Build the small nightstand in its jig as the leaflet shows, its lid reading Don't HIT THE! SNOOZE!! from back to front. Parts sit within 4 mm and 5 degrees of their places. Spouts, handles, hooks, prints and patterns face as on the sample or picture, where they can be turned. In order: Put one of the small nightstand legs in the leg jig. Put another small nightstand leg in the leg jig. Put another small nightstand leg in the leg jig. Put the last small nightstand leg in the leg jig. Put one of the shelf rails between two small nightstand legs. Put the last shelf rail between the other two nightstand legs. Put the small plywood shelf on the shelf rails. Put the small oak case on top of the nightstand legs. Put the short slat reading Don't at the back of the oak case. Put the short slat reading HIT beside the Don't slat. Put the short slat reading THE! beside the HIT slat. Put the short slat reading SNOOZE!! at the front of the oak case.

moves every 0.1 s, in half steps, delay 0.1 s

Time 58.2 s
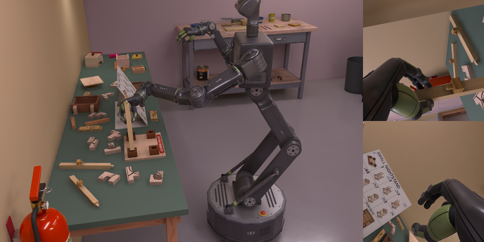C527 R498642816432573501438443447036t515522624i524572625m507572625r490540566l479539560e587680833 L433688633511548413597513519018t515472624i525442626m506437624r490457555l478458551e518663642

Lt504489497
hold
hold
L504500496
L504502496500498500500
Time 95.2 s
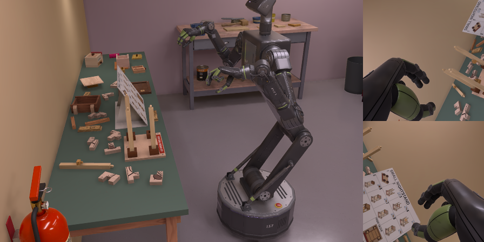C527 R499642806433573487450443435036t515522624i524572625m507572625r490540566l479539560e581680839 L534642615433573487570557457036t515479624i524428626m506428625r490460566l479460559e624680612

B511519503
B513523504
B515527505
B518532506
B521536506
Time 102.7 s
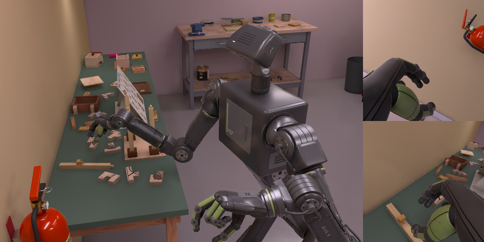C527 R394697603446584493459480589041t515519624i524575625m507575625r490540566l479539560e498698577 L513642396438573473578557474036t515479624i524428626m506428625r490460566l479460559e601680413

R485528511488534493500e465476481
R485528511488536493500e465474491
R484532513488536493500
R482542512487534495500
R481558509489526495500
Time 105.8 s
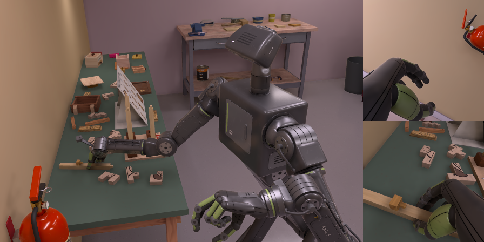C527 R385734606454589502504501600019t515527625i524562626m507562626r490540566l479539559e483686572 L513642396438573473578557474036t515479624i524428626m506428625r490460566l479460559e601680413

Rt501515496i499495498m499496498r500500497
Rt501514496m499494498r500500497l500500497
Ri499493499r500500497
Ri499493498r500500497l501501498
Rr500500497l501501498
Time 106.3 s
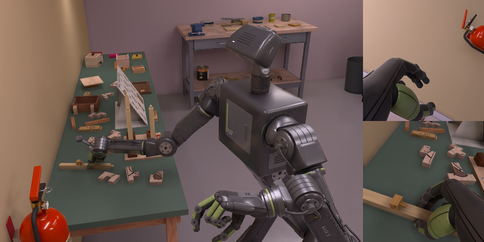C527 R385734606454589502504501600017t515530624i524562625m506563625r490540561l479540555e483686572 L513642396438573473578557474036t515479624i524428626m506428625r490460566l479460559e601680413

Rr500500497l500501498
R502494501
R501476503r500501497l500500498
R499456502
R500434500l500501498
R503418499503500499500
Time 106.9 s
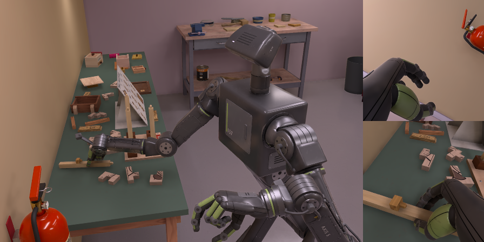C527 R385729606454589502504501600017t515530624i524562625m506563625r491541557l479540553e483686571 L513642396438573473578557474036t515479624i524428626m506428625r490460566l479460559e601680413

R503404497505494498500r499501499
R505398493507488494500
R508398491510482491500
R510398487513478490500r500502499l500501499
R511398485515476491500
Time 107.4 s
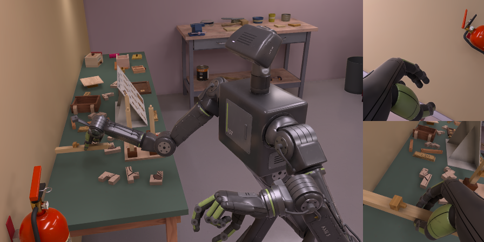C527 R386704605457590503496495600017t515530624i524562625m506563625r490542556l478541551e481684569 L513642396438573473578557474036t515479624i524428626m506428625r490460566l479460559e601680413

R512398483515474491500
R514398482515474489500e483482508
R513398484515474489500
R513398484517474490500
R513402484515474489500
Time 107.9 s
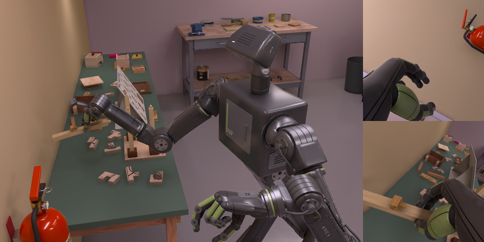C527 R389677600465593507471482594017t515530624i524562625m506563625r490543555l478542551e477680570 L513642396438573473578557474036t515479624i524428626m506428625r490460566l479460559e601680413

R511408485513476490500
R510416487512478492500
R511434489511482494500
R508450492509486495500
R503472497503492497500
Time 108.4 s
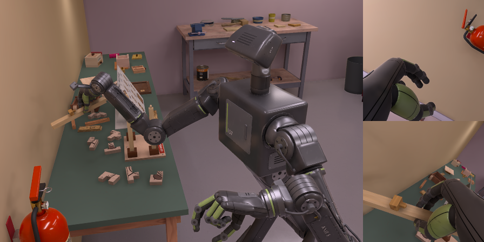C527 R392654596471595512450474583017t515530624i524562625m506563625r490543555l478542551e470671571 L513642396438573473578557474036t515479624i524428626m506428625r490460566l479460559e601680413

hold
hold
hold
hold
B498497496
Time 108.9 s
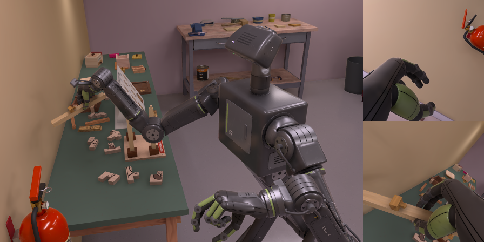C527 R392650595471595513447473580017t515530624i524562625m506563625r490543555l478542551e469669571 L513642396438573473578557474036t515479624i524428626m506428625r490460566l479460559e601680413

B494490485
B488479470
R503500514 B482469455
B476461443
B472455435
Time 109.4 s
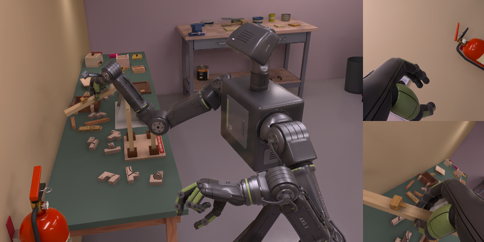C527 R402650625473595516456473586017t515530624i524562625m506563625r490543555l478542551e475669589 L501642413435573480575557466036t515479624i524428626m506428625r490460566l479460559e593680420

B470452431
B471454432
B472457436
B476462443
B481470455
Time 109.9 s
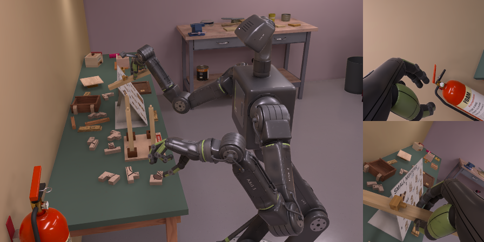C527 R443651698478595522481473594017t515530624i524562625m506563625r490543555l478542551e505669646 L481642468432573498563557447036t515479624i524428626m506428625r490460566l479460559e570680451

B487480469
B494490485
hold
hold
hold
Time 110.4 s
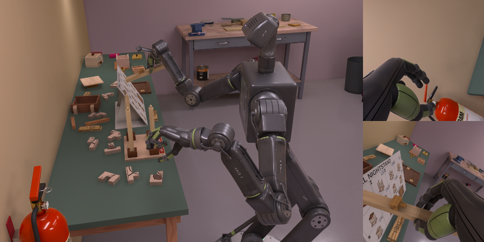C527 R455650711479595524486473595017t515530624i524562625m506563625r490543555l478542551e514669656 L479642479432573502560557443036t515479624i524428626m506428625r490460566l479460559e566680458

hold
hold
hold
hold
hold
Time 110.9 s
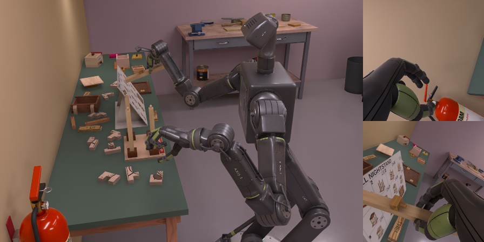C527 R455650711479595524486473595017t515530624i524562625m506563625r490543555l478542551e513669656 L479642480432573502560557443036t515479624i524428626m506428625r490460566l479460559e566680457

hold
R498498496504494496500
R496496494506488490500
R492496492509484486500
R488496488513480482500
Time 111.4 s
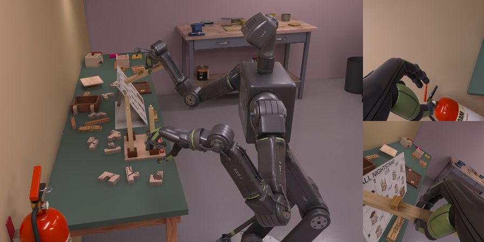C527 R453650710484595527477470593017t515530624i524562625m506563625r490543555l478542551e514669657 L479642479432573502560557443036t515479624i524428626m506428625r490460566l479460559e566680457

R485498485513476480500
R483498485513474478500
R483496485515474477500
R485496485515474477500
R485496485515474477500
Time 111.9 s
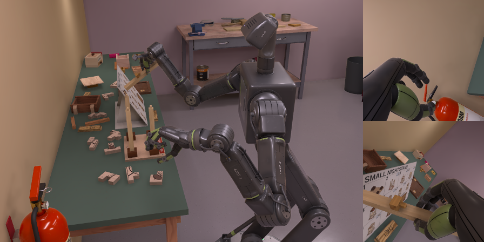C527 R449650706496593536452466581017t515530624i524562625m506563625r490543555l478542551e514668658 L479642479432573502560557443036t515479624i524428626m506428625r490460566l479460559e566680457

R485498485515474477500t501512497i498492498m500493497
R485498483515474477500
R485498483513474480500
R487500482513474480500
R489502480515474477500
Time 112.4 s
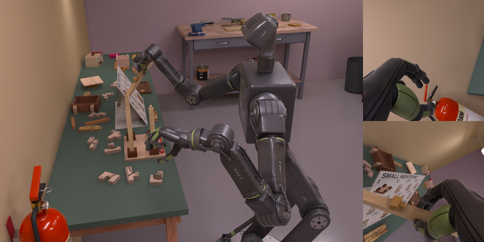C527 R444650702505586551425470559017t515529624i523562625m506562625r490543555l478542551e514668659 L479642479432573502560557443036t515479624i524428626m506428625r490460566l479460559e566680457

R491504480515474477500
R493504478515474479500
R495508476517474479500
R497510474517474479500
R501514472517472481500
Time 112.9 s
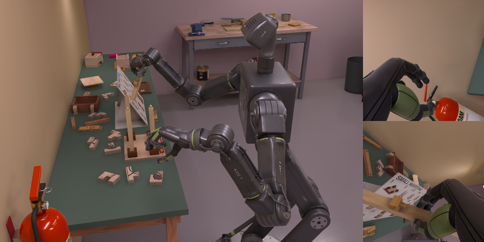C527 R442652696508576564409479536017t515529624i523562625m506562625r490543555l478542551e516669660 L479642479432573502560557443036t515479624i524428626m506428625r490460566l479460559e566680457

R505518468517472481500
R513526464519474483500
R518532457519474485500
R526542451522472487500
R532550447522472489500
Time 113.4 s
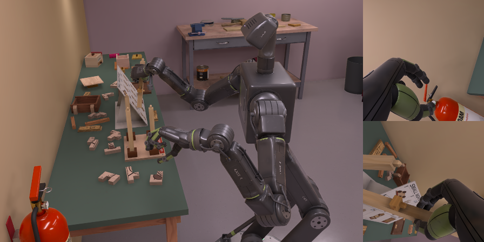C527 R444658686500562578401490508017t515529624i523562625m506562625r490543555l478542551e522676662 L479642479432573502560557443036t515479624i524428626m506428625r490460566l479460559e566680457

R536562443522472489500
R536570447520474489500
R527578461516480493500
R515580477510488496500e552528510
R508570492504494498500
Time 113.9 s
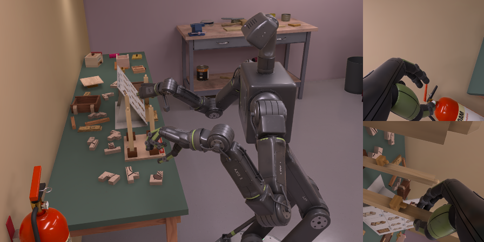C527 R452677673485548587401499484017t515529624i523562625m506562625r490543555l478542551e539689664 L479642479432573502560557443036t515479624i524428626m506428625r490460566l479460559e566680457

R504552500t501513496i500493497m500495498
R502528500
hold
hold
hold
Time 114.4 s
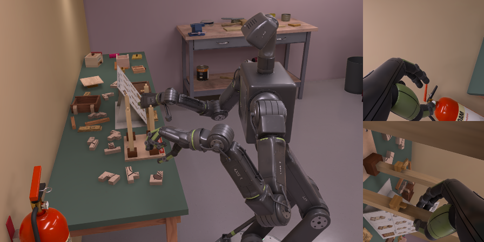C527 R452687672484547587402499483017t515530624i524562625m507562625r490543555l478542551e545693665 L479642479432573502560557443036t515479624i524428626m506428625r490460566l479460559e566680457

R506510506500502500500
R510520510
R510514510
hold
hold
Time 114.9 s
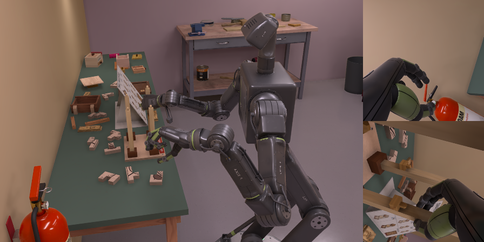C527 R454690674485547587401499484017t515530624i524562625m507562625r490543555l478542551e547693666 L479642479432573502560557443036t515479624i524428626m506428625r490460566l479460559e566680457

hold
R502500500
R502504498
R502506498
R502508500
R502508502
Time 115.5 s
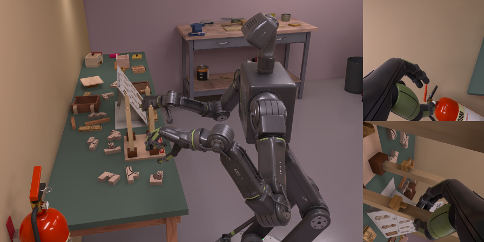C527 R454691673485547587401499483017t515529624i524562625m507562625r490543555l478542551e548694665 L479642479432573502560557443036t515479624i524428626m506428625r490460566l479460559e566680457

R502508502
R502498500
R502496500
R500498502500500500500
hold
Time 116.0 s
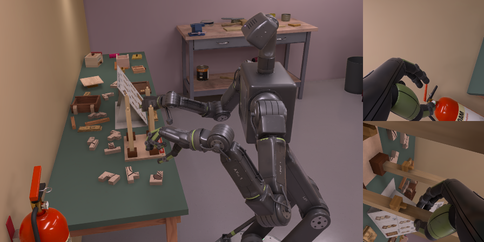C527 R453691673485547587401499483017t514529624i524561625m507562625r490543555l478542551e548694665 L478642479432573502560557443036t515479624i524428626m506428625r490460566l479460559e566680457

hold
hold
R504492502
R504488504t503513497
R504490504500500502500
hold
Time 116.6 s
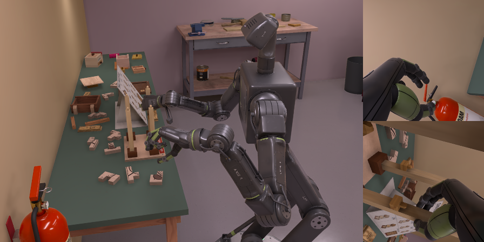C527 R454690674485547587401499484017t515529624i524562625m507562625r490543555l478542551e548694666 L478642479432573502560557443036t515479624i524428626m506428625r490460566l479460559e566680457

hold
hold
R500498500500500498500
R498500500502498494500
R500502500502498494500
R502506502
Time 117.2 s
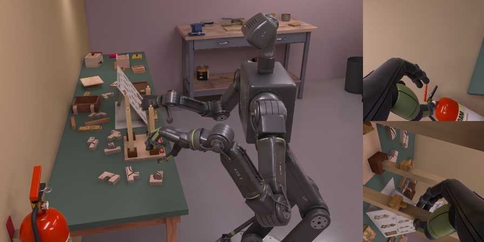C527 R453690673485546588402502483018t516529624i524562625m507562625r490543555l478542551e547693666 L479642479432573502560557443036t515479624i524428626m506428625r490460566l479460559e566680457

R502508502
R502510502
R502510500
R502508500
R502508500
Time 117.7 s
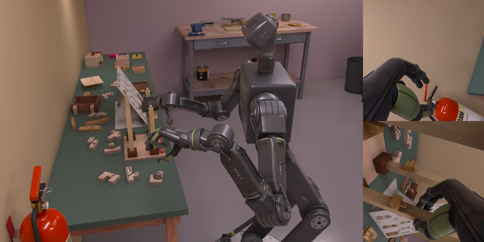C527 R453693674486546587402502483018t516529624i524562625m507562625r490543555l478542551e548694665 L479642479432573502560557443036t515479624i524428626m506428625r490460566l479460559e566680457

R502508502
R502508502
R502508502
R502510500
R502510500
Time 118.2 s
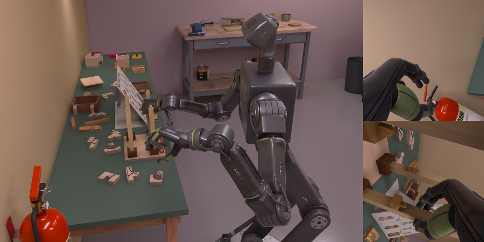C527 R453695674486546588402502483018t516529624i524562625m507562625r490543555l478542551e549694665 L479642479432573502560557443036t515479624i524428626m506428625r490460566l479460559e566680457

R502508500
R502508502
R502508502
R502508502
R502508500
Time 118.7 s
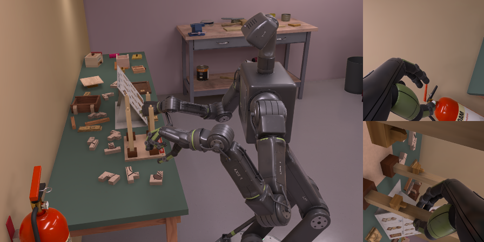C527 R454698674486546588402502483018t516529624i524562625m507562625r490543555l478542551e550695665 L479642479432573502560557443036t515479624i524428626m506428625r490460566l479460559e566680457

R502498502
R502496502
hold
hold
hold
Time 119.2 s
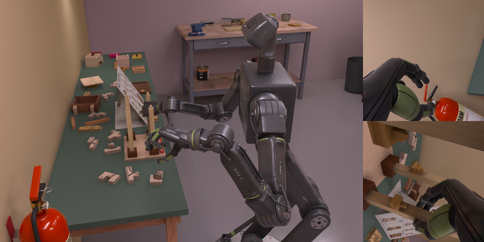C527 R453699674486546588402502483017t515529624i524562625m507562625r490543555l478542551e550695665 L478642479432573502560557443036t515479624i524428626m506428625r490460566l479460559e566680457

hold
Rt501511497i499495499m500496498
Rt500504499i500498499m500498499
Rt500499500i500501500m500501500
Rt500497500i500503500m500503500
Rt500495500i500505500m500505500
Rt500492500i500508500m500509500r500499502l500499501
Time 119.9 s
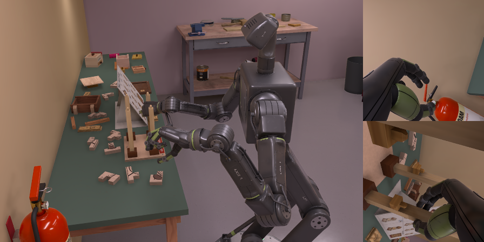C527 R453698674486546588402502483022t515527624i524564625m507564625r490543555l478542551e550695665 L479642479432573502560557443036t515479624i524428626m506428625r490460566l479460559e566680457

Rt500495500r500498506l501498505
Rr500498505l500498504
Rr500497504l501498505
Ri500501500r500499505l500500503
Rl500500503
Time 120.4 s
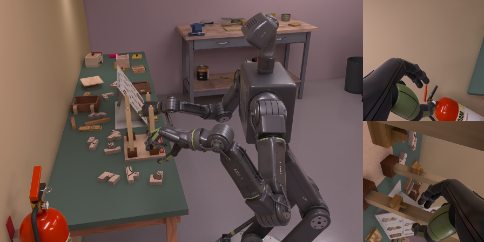C527 R453698674486546588402502483036t515521624i524572625m507573625r490540562l478539556e550695665 L479642479432573502560557443036t515479624i524428626m506428625r490460566l479460559e566680457

Rr500501503l500500502
hold
Rr500500501l501500501
R504498498l501500501 L502496502t500502500i500498500m500498500
R505488484 L490482506500498496500
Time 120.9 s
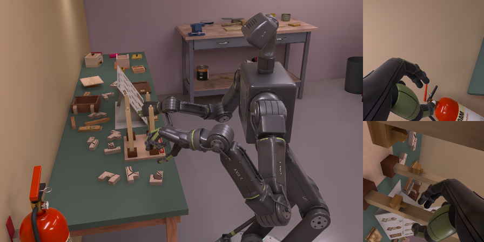C527 R453698674486546588402502483036t515521624i524572625m507573625r490540566l478539559e550695665 L479642479432573502560557443036t515479624i524428626m506428625r490460566l479460559e566680457

R509474466 L474466511502496494500
R509448460 L459448517504496490500m500499500
R507428466 L449438520505494486500
R507430478 L457444518504494488500
R508448492498498500500 L470458513502496494500
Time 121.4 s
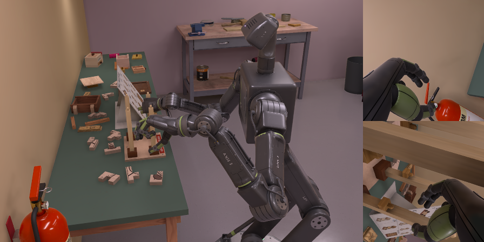C527 R455686665485546588402502483036t515521624i524572625m507573625r490540566l479539559e543694661 L468631483439579501567552447040t515481624i524426626m506426625r490460566l479460559e558657445

R508458498496498502500 L476464513502498496500
R508456500496498502500 L476466511502496494500
R508458500 L476468509504496494500e482444493
R510460502494496502500 L474466507504496494500e448482510
R514464503488492504500 L470462509504496494500e423502523
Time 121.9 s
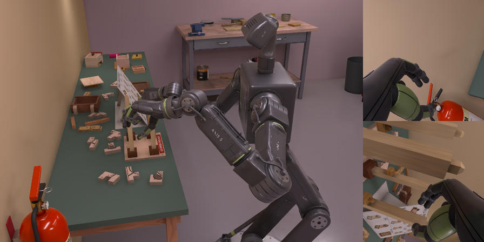C527 R456676664483548586402501481036t515521624i524572625m507573625r490540566l479539559e540692661 L462623485444583501571549450040t515481624i524426626m506426625r490460566l479460559e556641442

R520462507488490504500 L469458515502496494500e413506531
R522464507486490504500 L469458517502496494500e409502539
R526462509484486507500 L465452517502496492500e410488545
R534460513478482509500 L455440518504494488500e406464553
R541460517472478509500 L453436520504494488500
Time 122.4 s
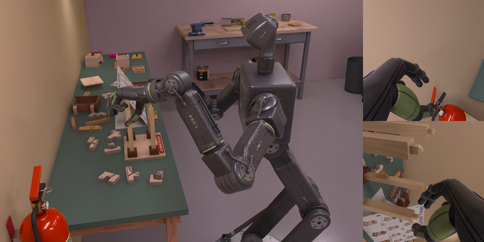C527 R461666664473557577404494471036t515521624i524572625m507573625r490540566l479539559e541691664 L452613488451587501577544454040t515481624i524426626m506426625r490460566l479460559e532641451

R543462520472478509500 L461446517502494490500
R543460518472478511500 L474462513
R543462516472476511500 L490482506500498500500
R543462516472476511500
R541462517470476511500
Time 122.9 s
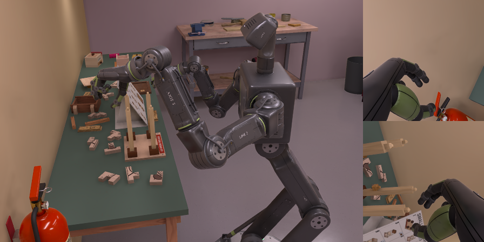C527 R472656669451571550415473454036t515521624i524572625m507573625r490540566l479539559e548691670 L443602492458591501582539457040t515481624i524426626m506426625r490460566l479460559e518630461

R541464517470478509500
R541464519472478509500 L502498500
R539466519472478509500e490496498
R535468517474478509500e494494502
R530472513478480509500e506492514
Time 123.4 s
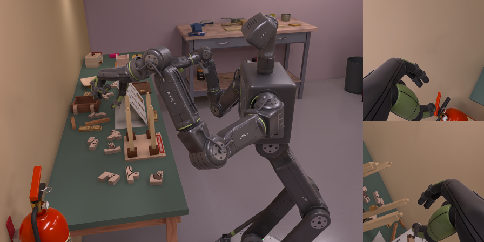C527 R481647672437575521428454448036t515521624i524572625m507573625r490540566l479539559e548691671 L443602492457590501582539458040t515481624i524426626m506426625r490460566l479460559e518630461

R526478511482486507500e515492519
R518484507488492502500e513496516
R508492504494496502500
R502498500
hold
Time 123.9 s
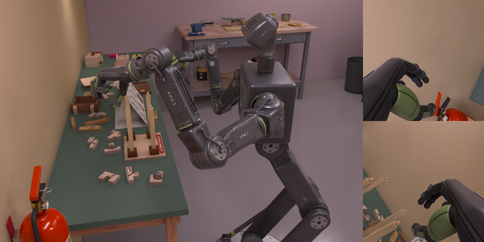C527 R486642674432573503437443447036t515521624i524572625m507573625r490540566l479539559e550689674 L443602492457590501582539458040t515481624i524426626m506426625r490460566l479460559e518630461

hold
hold
hold
R504498500 L506496502
hold
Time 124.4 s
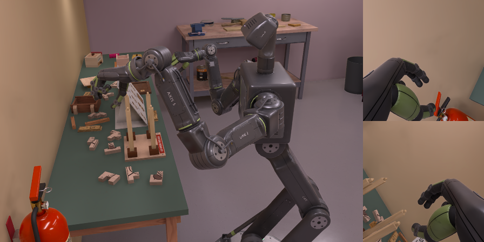C527 R486642674432573502437443448036t515521624i524572625m507573625r490540566l479539559e550689674 L443602492457590501582539458040t515481624i524426626m506426625r490460566l479460559e518630461

L504496500
hold
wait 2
B503496494
B508488482
L500498506 B514478468
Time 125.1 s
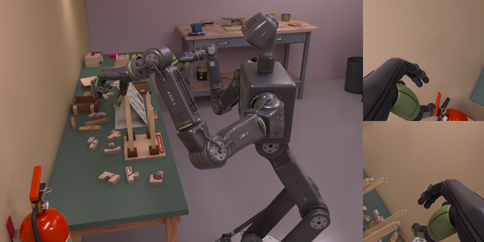C527 R487642675432573504436443448036t515521624i524572625m507573625r490540566l479539559e551689677 L442601494457590502581540457040t515481624i524426626m506426625r490460566l479460559e514630465

B519469455
B523460443
B526454434
B528451430
L507496496500500500500 B529449428
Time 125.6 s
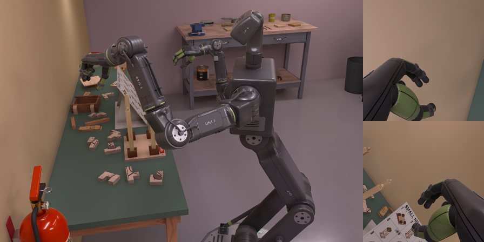C527 R499643715434573517427443462036t515521624i524572625m507573625r490540566l479539559e564689704 L418602547459590510571539441040t515481624i524426626m506426625r490460566l479460559e481630506

B528451430
B526454434
B524459440
B520465449
L502498495 B515475462
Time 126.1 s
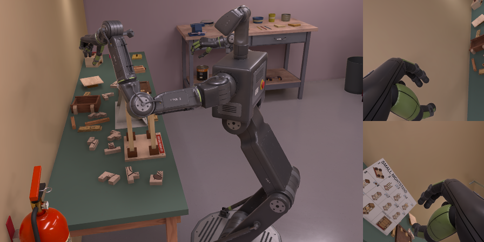C527 R525642759440573533420443482036t515521624i524572625m507573625r490540566l479539559e585689731 L406601616463591520554539425040t515481624i524426626m506426625r490460566l479460559e457630557

B510484477
R499494487502500499500 B505494490
R498494489 B505499494
B512500487
B523497475
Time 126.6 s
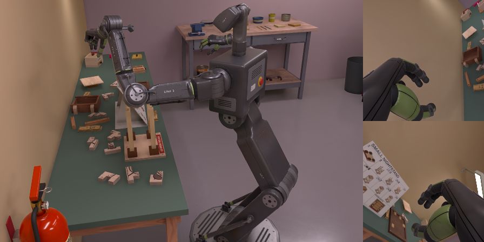C527 R534642767443573537419443487036t515521624i524572625m507573625r490540566l479539559e589689735 L405601632464590523549539422040t515481624i524426626m506426625r490460566l479460559e453630567

B532495464
B539494457
B546493450
B550492445
B552491442
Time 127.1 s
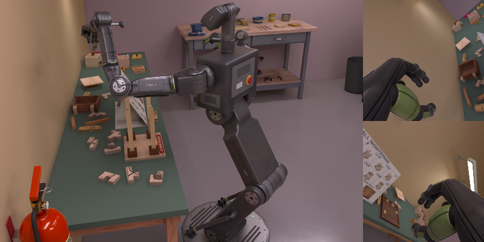C527 R539642784449573544418443498036t515521624i524572625m507573625r490540566l479539559e590689743 L393601668468590528537539416040t515481624i524426626m506426625r490460566l479460559e432630597

B553491440
B553491440
B551491442
B547492447
B542493453
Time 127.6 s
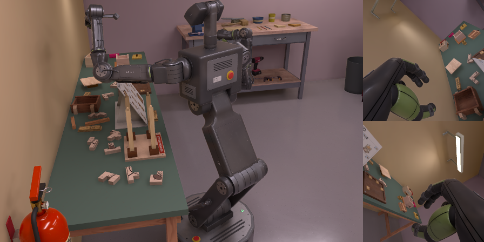C527 R553642807460573555419443517036t515521624i524572625m507573625r490540566l479539559e594689756 L385602727475591534518539410040t515481624i524426626m506426625r490460566l479460559e407630649

R504496493 B536494460
B529496468
B520497477
B510499488
hold
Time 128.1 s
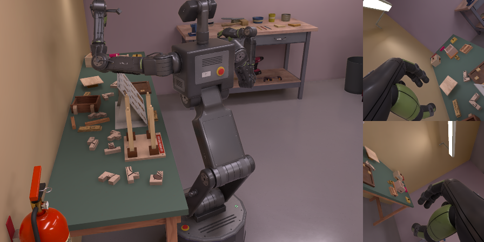C527 R565642820468574560423443528036t515521624i524572625m507573625r490540566l479539559e598689764 L387602765480591537505539408040t515481624i524426626m506426625r490460566l479460559e398630684

hold
hold
hold
hold
hold
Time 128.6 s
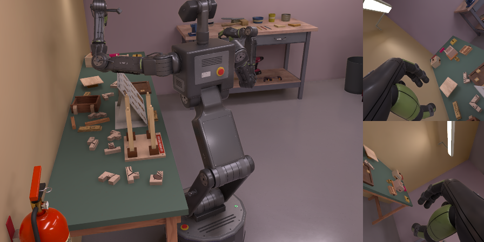C527 R566642819468573560423443528036t515521624i524572625m507573625r490540566l479539559e598689764 L387601765480590538504539408040t515481624i524426626m506426625r490460566l479460559e398630685

hold
hold
hold
hold
L493502505497494501500
